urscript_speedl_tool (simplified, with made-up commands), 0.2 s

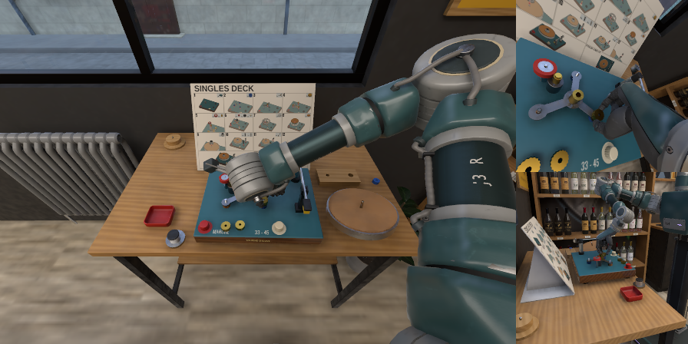R 16 463 347, 1 100 -1, 43 1 90, 10, tips 15 29 124, 16 64 125, 6 45 63, -10 43 56, -22 42 51. Base. Camera 1346, 0 71 70, 100 0 0

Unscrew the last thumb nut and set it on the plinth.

speedl(in_tool([0.001, 0.001, 0.000, 0.01, 0.02, -1.94]), a=5)
rq_move(255)
set_thumb([0.000, 0.000, 0.000])
set_index([0.000, 0.000, 0.000])
set_middle([0.000, 0.000, 0.000])
set_ring([0.000, 0.000, 0.000])
set_little([0.000, 0.000, 0.000])
set_base([0.000, 0.000, 0.00])
